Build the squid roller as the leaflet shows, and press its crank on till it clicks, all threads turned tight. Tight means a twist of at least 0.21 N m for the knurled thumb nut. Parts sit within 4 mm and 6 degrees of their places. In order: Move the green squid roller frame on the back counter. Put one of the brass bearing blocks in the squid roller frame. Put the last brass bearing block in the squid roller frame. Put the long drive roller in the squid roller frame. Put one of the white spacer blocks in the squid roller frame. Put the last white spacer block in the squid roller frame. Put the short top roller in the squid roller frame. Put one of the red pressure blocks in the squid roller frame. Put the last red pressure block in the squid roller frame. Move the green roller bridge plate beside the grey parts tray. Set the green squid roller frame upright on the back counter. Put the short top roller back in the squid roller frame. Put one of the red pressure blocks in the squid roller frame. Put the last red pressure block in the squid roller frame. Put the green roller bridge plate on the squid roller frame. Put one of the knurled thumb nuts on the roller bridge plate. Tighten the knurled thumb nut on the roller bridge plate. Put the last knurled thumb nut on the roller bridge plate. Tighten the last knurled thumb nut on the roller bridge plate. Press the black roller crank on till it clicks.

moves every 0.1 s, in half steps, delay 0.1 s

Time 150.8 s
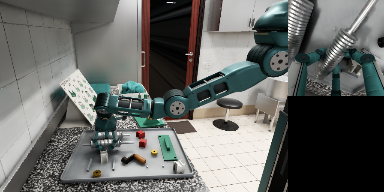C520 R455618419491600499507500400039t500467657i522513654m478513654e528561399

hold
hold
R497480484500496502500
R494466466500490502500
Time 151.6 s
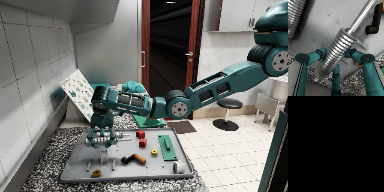C520 R453609408490599498517500402039t500467657i522513654m478513654e528561394

R503454400498474504500
R507454400500472504500
R515456399500472504500
R519456401498472504500
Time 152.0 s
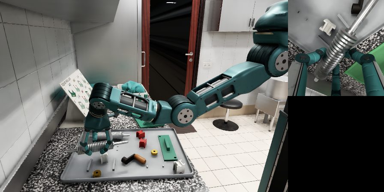C520 R453602387488599495536500407039t500467657i522513654m478513654e529562384

R523458401498472504500
R527458402500472504500
R533460402500470504500
R537460404500470504500
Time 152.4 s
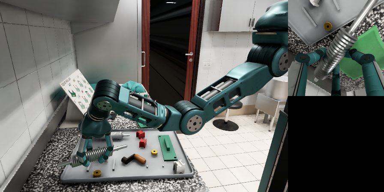C520 R457594365487599492555500417039t500467657i522513654m478513654e533563373

R543462406498472504500
R547462407498470504500
R551464409498470504500
R553464411498470506500
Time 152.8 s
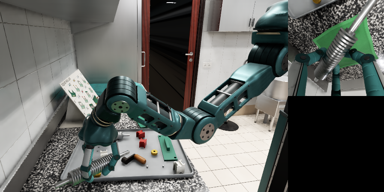C520 R465588343486598488572502431039t500467657i522513654m478513654e538565364

R560466415500470506500
R564466417500470506500
R568466420498468506500
R572466424498468506500
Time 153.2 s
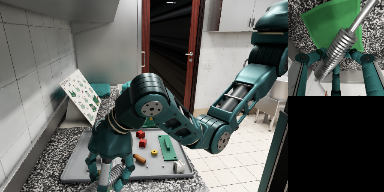C520 R477582324486598485586505449039t500467657i522513654m478513654e544566355

R576468428498468506500
R580470430498468506500
R583474436500468506500
R587476439500468506500i498499498m502499498
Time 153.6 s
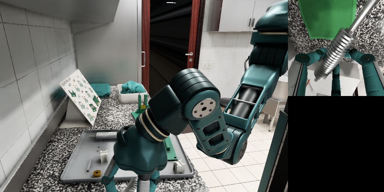C520 R493577307486597480595508471039t500467657i522513654m478513654e553569347

R591476443498466506500i496498497m504498497
R593478447496466508500i494497496m506497495
R596478453496466508500i492495495m508495494
R598480457498466508500i490494495m510494494
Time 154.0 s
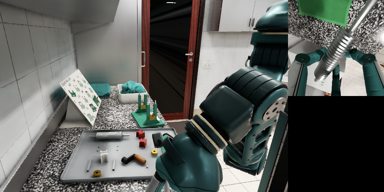C520 R512574294487596476599513496040t500468657i523513653m477513653e563572341

R594480465498468508500i488493495m512493495
R589482471498470508500
R577484480498474506500
R565484487498478504500
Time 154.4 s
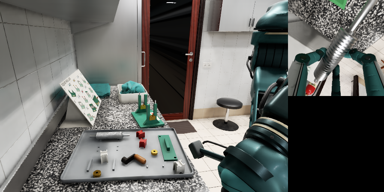C520 R532572285487595472596519519039t500467657i522513652m478513652e573575338

R552484491496482504500
R540488496498486504500
R524490499498492502500
hold
